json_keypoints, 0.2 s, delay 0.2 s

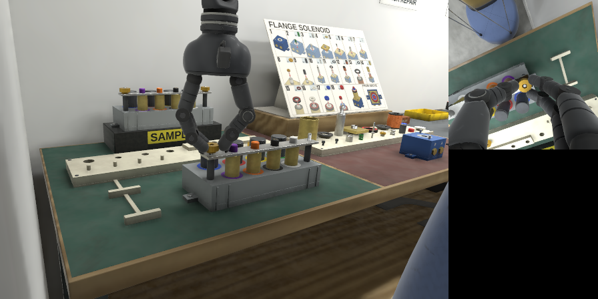R 530 111 124, 0 2 -100, 45 89 2, 15, tips 0 -20 176, 15 18 178, -15 17 178. Base. Camera 55 386 268, 81 -51 -28, -52 -85 4
{"arm": {"points": [529.0, 109.1, 243.6, 521.7, 95.7, 123.3, 537.5, 126.8, 123.9], "thumb": [0.0, -19.7, 176.4], "index": [15.2, 18.4, 177.6], "middle": [-15.2, 16.8, 177.8]}, "base": [0.0, 0.0, 0.000]}

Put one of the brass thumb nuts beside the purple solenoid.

{"arm": {"points": [528.1, 110.8, 244.7, 520.5, 106.1, 124.6, 536.0, 119.3, 124.8], "thumb": [0.0, -9.6, 173.1], "index": [15.2, 9.1, 174.0], "middle": [-15.2, 10.1, 175.3]}, "base": [0.0, 0.1, 0.000]}
